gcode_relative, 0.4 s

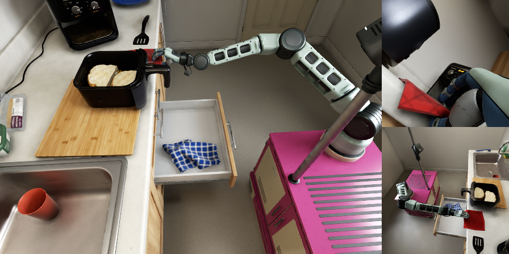R 621 830 917, 14 86 -50, 7 49 87, 25, tips 13 20 104, 17 56 105, 3 58 105, -10 60 102, -23 75 92. Camera -300 716 1543, 62 -3 -78, -6 -100 -1

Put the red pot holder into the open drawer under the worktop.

G91 G1 X0.5 Y-3.2 Z2.5 A0.0 B0.0 C0.0 S12.7
M100 (thumb) 0.1 4.3 0.1
M100 (index) 0.0 -7.4 0.1
M100 (middle) 0.0 -5.0 0.0
M100 (ring) 0.0 -6.3 0.0
